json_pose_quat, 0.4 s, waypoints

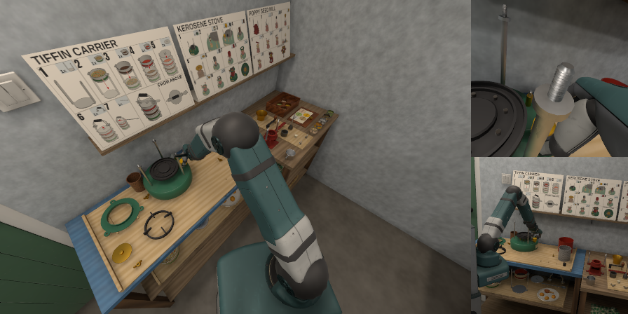R 616 342 106, 3 42 -91, 100 1 3, 29, tips 15 16 124, 15 78 125, 7 43 74. Base. Camera 17 161 773, 65 -10 -75, -15 -99 0
{"arm": {"position": [0.616, 0.342, 0.106], "rotation": [0.141, -0.684, -0.697, -0.162], "gripper": 0.029, "thumb": [0.015, 0.016, 0.124], "index": [0.015, 0.078, 0.125], "middle": [0.007, 0.043, 0.074]}, "base": [0.000, 0.000, 0.000]}

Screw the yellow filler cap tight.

{"arm": {"position": [0.616, 0.344, 0.106], "rotation": [0.038, -0.556, -0.830, -0.037], "gripper": 0.030, "thumb": [0.015, 0.015, 0.124], "middle": [0.007, 0.044, 0.074]}}
